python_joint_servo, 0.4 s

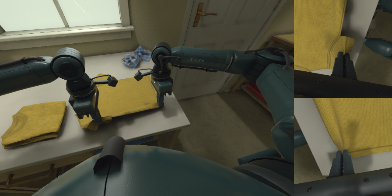R joints 82 40 -85 107 -86 95 -25, 399 -149 842, -19 0 -98, 98 2 -19, 4. L joints 87 36 -86 117 95 -94 -8, 355 103 874, -11 0 -99, -99 -1 11, 3. Torso joints 302. Base. Head -14 49. Camera 105 -19 1228, 64 -16 -75, -24 -97 0
right.servo_j([1.427, 0.705, -1.492, 1.859, -1.508, 1.665, -0.428])
right.gripper.move(0.004)
left.servo_j([1.525, 0.629, -1.509, 2.046, 1.665, -1.639, -0.141])
left.gripper.move(0.003)
torso.move(0.302)
base.move(0.000, 0.000, 0.000)
head.move(-0.239, 0.847)

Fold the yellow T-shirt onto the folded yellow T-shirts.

right.servo_j([1.436, 0.620, -1.479, 1.639, -1.377, 1.774, -0.540])
right.gripper.move(0.003)
left.servo_j([1.545, 0.561, -1.475, 1.788, 1.764, -1.722, -0.314])
